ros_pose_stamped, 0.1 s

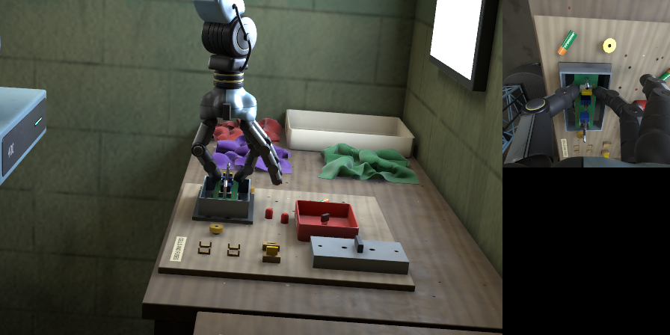R 512 385 878, 6 0 -100, 100 -8 6, 25, tips 0 -25 176, 30 101 173, 0 23 178, -30 100 174. Camera 444 -1261 1326, 7 96 -26, 100 -5 7
pose: {position: {x: 0.5119, y: 0.3850, z: 0.8779}, orientation: {x: 0.735, y: 0.678, z: 0.022, w: 0.018}}
gripper: {position: 0.0250}
thumb: {thumb_x: 0.0000, thumb_y: -0.0250, thumb_z: 0.1759}
index: {index_x: 0.0303, index_y: 0.1006, index_z: 0.1731}
middle: {middle_x: 0.0000, middle_y: 0.0233, middle_z: 0.1782}
ring: {ring_x: -0.0303, ring_y: 0.1001, ring_z: 0.1737}

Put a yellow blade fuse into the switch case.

pose: {position: {x: 0.5119, y: 0.3851, z: 0.8781}, orientation: {x: 0.735, y: 0.678, z: 0.022, w: 0.018}}
gripper: {position: 0.0294}
thumb: {thumb_x: 0.0000, thumb_y: -0.0270, thumb_z: 0.1759}
index: {index_x: 0.0303, index_y: 0.1162, index_z: 0.1639}
middle: {middle_x: 0.0000, middle_y: 0.0250, middle_z: 0.1782}
ring: {ring_x: -0.0303, ring_y: 0.1161, ring_z: 0.1637}
